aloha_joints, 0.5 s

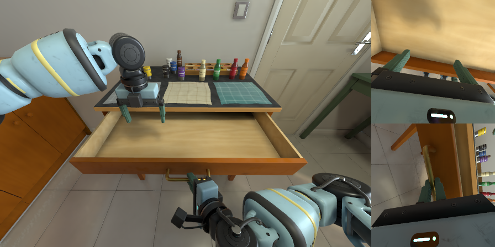R joints 92 28 -97 141 -8 -93 3, 419 -15 772, 81 35 -47, 50 0 86, 12. L joints 136 29 -88 87 99 -97 59, 569 141 907, 0 0 -100, 0 -100 0, 110. Torso joints 278. Base. Head 0 42. Camera 237 1 1185, 74 0 -67, 0 -100 0
[2.371, 0.500, -1.543, 1.513, 1.731, -1.698, 1.026, 1.00, 1.599, 0.487, -1.686, 2.456, -0.137, -1.621, 0.052, 0.11, 0.278, 0.000, 0.000, 0.000, 0.002, 0.733]

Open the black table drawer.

[2.371, 0.500, -1.543, 1.514, 1.731, -1.698, 1.026, 1.00, 1.593, 0.482, -1.690, 2.462, -0.145, -1.633, 0.050, 0.00, 0.278, 0.000, 0.000, 0.000, 0.003, 0.733]
